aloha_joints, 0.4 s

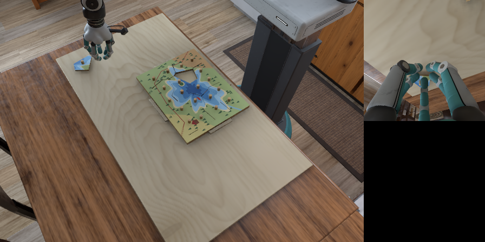R joints 22 59 69 1 44 -29, 707 -262 79, 12 -4 -99, 99 12 12, 23, tips 0 -20 147, 18 -6 147, 11 16 147, -11 16 147, -18 -6 147. Torso joints 844. Base. Camera 893 624 907, -28 -45 -85, -83 55 -1
[0.390, 1.029, 1.209, 0.017, 0.774, -0.515, 0.15, 0.000, -0.020, 0.147, 0.018, -0.006, 0.147, 0.011, 0.016, 0.147, -0.011, 0.016, 0.147, -0.018, -0.006, 0.147, 0.844, 0.000, 0.000, 0.000]

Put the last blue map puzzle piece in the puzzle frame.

[0.412, 1.286, 0.757, 0.001, 0.924, -0.437, 0.15, 0.000, -0.020, 0.147, 0.019, -0.006, 0.147, 0.012, 0.016, 0.147, -0.011, 0.016, 0.147, -0.019, -0.006, 0.147, 0.844, 0.000, 0.000, 0.000]
